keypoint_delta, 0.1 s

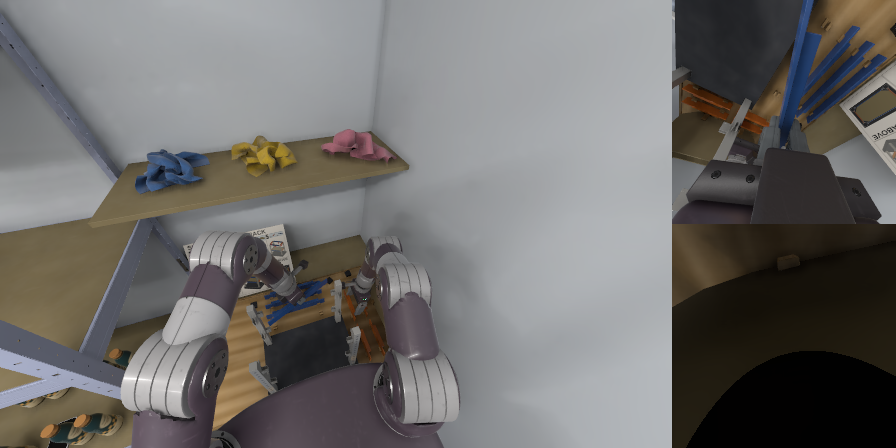R 80 948 480, -21 98 -7, 31 0 -95, 85. L -134 768 407, 20 96 18, -66 -1 75, 15. Base. Camera 983, 0 69 72, 100 0 0

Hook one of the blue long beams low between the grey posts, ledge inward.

R500500500503500491497500510 L503488455512500485491499506 B500500500
